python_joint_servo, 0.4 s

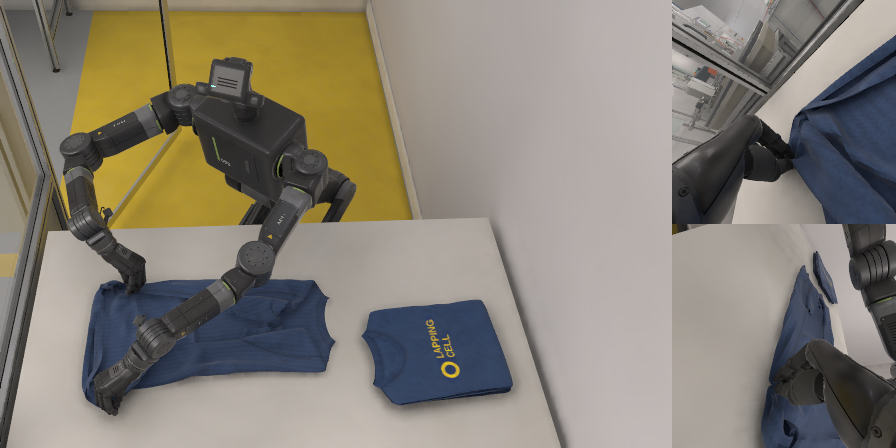R joints 85 30 -73 86 105 -69 -73, 529 -29 819, 25 13 -96, -46 89 0, 0, tips 13 40 125, 22 51 126, 3 51 126, -13 47 121, -27 49 109. L joints 93 13 -77 29 82 -42 -27, 809 177 817, 26 13 -96, -81 57 -14, 0, tips 14 -40 125, 22 -51 126, 5 -51 126, -13 -47 122, -28 -49 109. Torso joints 172. Base. Camera 1249 968 2465, -57 -31 -76, -55 83 8
right.servo_j([1.491, 0.523, -1.277, 1.508, 1.825, -1.212, -1.266])
right.gripper.move(0.000)
right.move_thumb(0.013, 0.040, 0.125)
right.move_index(0.022, 0.051, 0.126)
right.move_middle(0.003, 0.051, 0.126)
right.move_ring(-0.013, 0.047, 0.121)
right.move_little(-0.027, 0.049, 0.109)
left.servo_j([1.621, 0.234, -1.352, 0.498, 1.428, -0.726, -0.465])
left.gripper.move(0.000)
left.move_thumb(0.014, -0.040, 0.125)
left.move_index(0.022, -0.051, 0.126)
left.move_middle(0.005, -0.051, 0.126)
left.move_ring(-0.013, -0.047, 0.122)
left.move_little(-0.028, -0.049, 0.109)
torso.move(0.172)
base.move(0.000, 0.000, 0.000)

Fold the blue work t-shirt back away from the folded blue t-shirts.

right.servo_j([1.504, 0.529, -1.275, 1.521, 1.824, -1.221, -1.225])
right.move_thumb(0.020, 0.076, 0.106)
right.move_index(0.019, 0.031, 0.116)
right.move_middle(0.005, 0.041, 0.121)
right.move_ring(-0.013, 0.047, 0.122)
right.move_little(-0.027, 0.048, 0.109)
left.servo_j([1.633, 0.233, -1.362, 0.511, 1.403, -0.723, -0.400])
left.move_thumb(0.020, -0.076, 0.106)
left.move_index(0.019, -0.030, 0.116)
left.move_middle(0.005, -0.040, 0.120)
left.move_ring(-0.013, -0.048, 0.122)
left.move_little(-0.028, -0.050, 0.109)
